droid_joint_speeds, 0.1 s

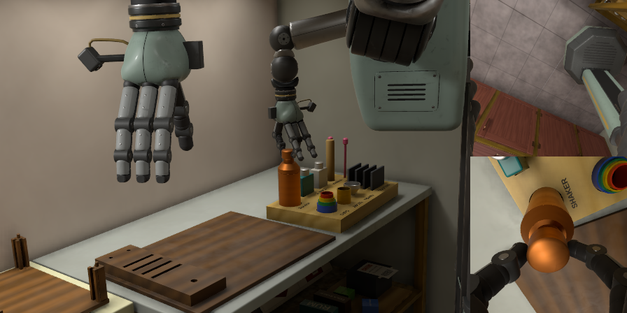R joints 85 93 -97 108 -79 -2 -31, 351 -533 197, -2 1 -100, -71 70 3, 31, tips 0 -26 145, 23 88 141, 0 23 146, -23 87 141. L joints 15 127 -7 128 -73 34 -144, 334 449 433, 0 0 -100, 0 -100 0, 126, tips 0 76 145, 23 -74 147, 0 -74 147, -23 -74 147. Torso joints 917. Base. Camera 70 1122 599, 25 -94 -24, -97 -24 -5

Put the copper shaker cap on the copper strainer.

[-0.04, -0.02, -0.02, -0.01, 0.06, -0.02, 0.01, 0.87, 0.000, 0.000, 0.000, 0.000, 0.000, 0.000, 0.000, 0.000, 0.000, 0.000, 0.000, 0.000, 0.00, 0.00, 0.00, 0.00, 0.00, 0.00, 0.00, 0.00, 0.000, 0.000, 0.000, 0.000, 0.000, 0.000, 0.000, 0.000, 0.000, 0.000, 0.000, 0.000, 0.000, 0.000, 0.000, 0.00]
